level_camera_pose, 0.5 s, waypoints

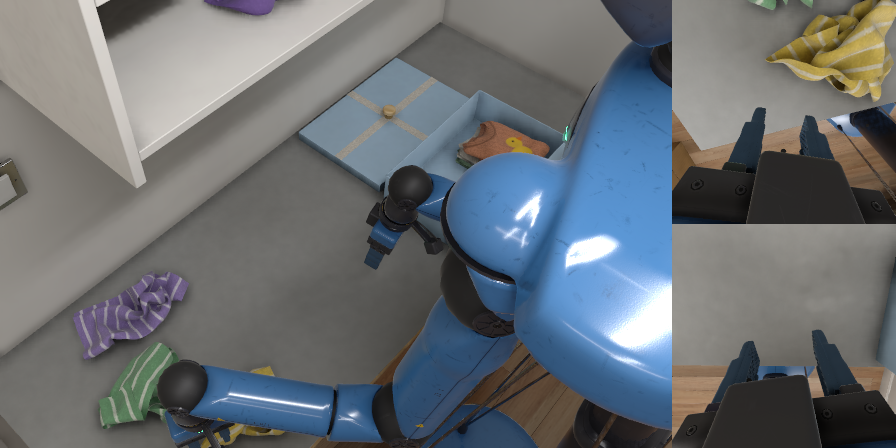R 104 1147 829, -16 98 13, 50 -4 86, 59. L -195 1191 464, 4 100 6, 92 -6 39, 40. Base. Camera 1333, 1 79 61, 100 -1 0
R526787457484598513550496586059 L451798366504600506592494539040 B500500500

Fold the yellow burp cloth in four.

L445808370510599513598492482040
